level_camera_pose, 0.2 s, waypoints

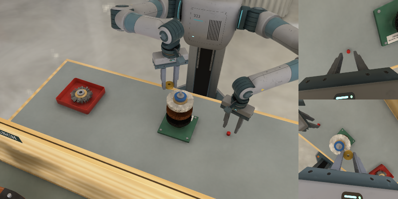R 59 801 808, 0 100 0, -98 0 -22, 36. L 344 1024 748, 0 100 1, -79 0 62, 45. Base. Camera 1082, -2 74 67, 100 3 0
R515700452500600500402500478036 L586756437500600501421500562045 B500500500

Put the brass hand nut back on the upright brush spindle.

R526702452500600500403500476026 L586756437500600500421500562045
